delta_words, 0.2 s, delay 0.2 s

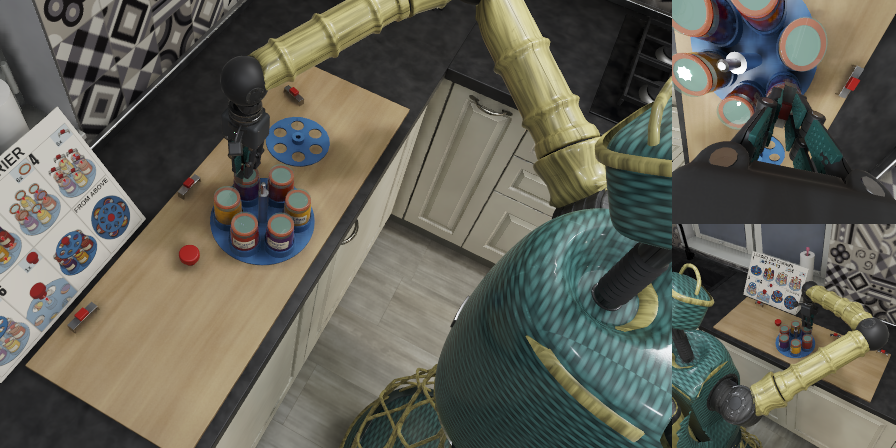R -80 989 790, 0 100 0, -89 0 46, 15. Base. Camera 2036, 9 83 55, 99 -11 0

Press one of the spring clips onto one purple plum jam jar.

R down 20 tipaway 0 close 15 B500500500
